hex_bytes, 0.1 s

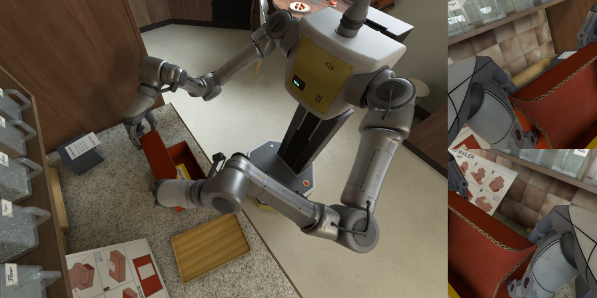R -259 560 372, 7 90 -43, -59 -31 -74, 27, tips 14 21 134, 16 81 136, 7 47 80, -11 43 71. L -163 561 204, -35 89 28, 94 32 14, 27, tips 14 -20 134, 16 -81 135, 7 -47 80, -11 -43 71. Base. Camera 1647, 0 85 52, 100 0 0

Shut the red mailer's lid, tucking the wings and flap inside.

8137E08058188127CBC1E80080080080080080080080080080080080080B8228057EB812836C39800800800800800800800800800800800800800800800
